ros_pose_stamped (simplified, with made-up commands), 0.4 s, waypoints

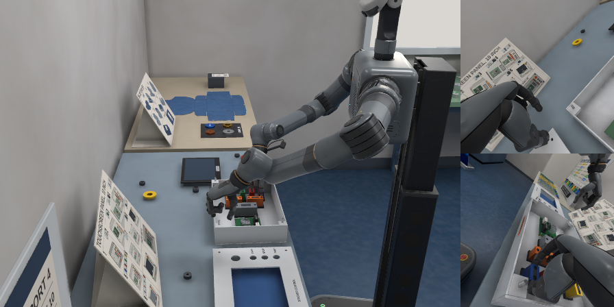R 436 -46 47, -1 0 -100, 8 100 0, 13, tips 17 26 123, 25 66 124, 6 45 63, -14 42 56. L 524 331 151, -1 0 -100, -100 -1 1, 21, tips 16 -20 123, 26 -72 125, 6 -44 74, -13 -40 66. Base. Camera 309 1587 928, 13 -90 -41, -99 -15 1
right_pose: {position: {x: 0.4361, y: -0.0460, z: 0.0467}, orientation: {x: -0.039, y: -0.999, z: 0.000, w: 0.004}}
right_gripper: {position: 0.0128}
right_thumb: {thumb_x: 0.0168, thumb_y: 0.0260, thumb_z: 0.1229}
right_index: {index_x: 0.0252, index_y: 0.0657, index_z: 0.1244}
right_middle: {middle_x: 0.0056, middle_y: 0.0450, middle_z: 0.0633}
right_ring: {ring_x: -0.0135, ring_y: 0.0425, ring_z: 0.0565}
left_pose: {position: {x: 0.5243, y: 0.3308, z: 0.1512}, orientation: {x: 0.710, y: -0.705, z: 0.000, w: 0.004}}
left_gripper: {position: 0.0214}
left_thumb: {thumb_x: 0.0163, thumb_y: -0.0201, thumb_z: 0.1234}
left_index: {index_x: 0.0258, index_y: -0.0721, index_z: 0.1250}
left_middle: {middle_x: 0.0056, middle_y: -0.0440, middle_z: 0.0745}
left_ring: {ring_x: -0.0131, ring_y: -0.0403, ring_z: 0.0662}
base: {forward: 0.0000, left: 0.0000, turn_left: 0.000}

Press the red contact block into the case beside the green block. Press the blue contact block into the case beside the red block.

right_pose: {position: {x: 0.4362, y: -0.0468, z: 0.0346}, orientation: {x: -0.039, y: -0.999, z: 0.000, w: 0.004}}
right_gripper: {position: 0.0003}
right_thumb: {thumb_x: 0.0226, thumb_y: 0.0630, thumb_z: 0.1076}
right_index: {index_x: 0.0222, index_y: 0.0303, index_z: 0.1063}
right_middle: {middle_x: 0.0056, middle_y: 0.0445, middle_z: 0.0635}
right_ring: {ring_x: -0.0133, ring_y: 0.0417, ring_z: 0.0571}
left_pose: {position: {x: 0.5242, y: 0.3307, z: 0.1514}, orientation: {x: 0.710, y: -0.705, z: 0.000, w: 0.003}}
left_gripper: {position: 0.0212}
left_thumb: {thumb_x: 0.0160, thumb_y: -0.0198, thumb_z: 0.1232}
left_index: {index_x: 0.0254, index_y: -0.0723, index_z: 0.1243}
left_middle: {middle_x: 0.0056, middle_y: -0.0440, middle_z: 0.0746}
left_ring: {ring_x: -0.0133, ring_y: -0.0400, ring_z: 0.0659}
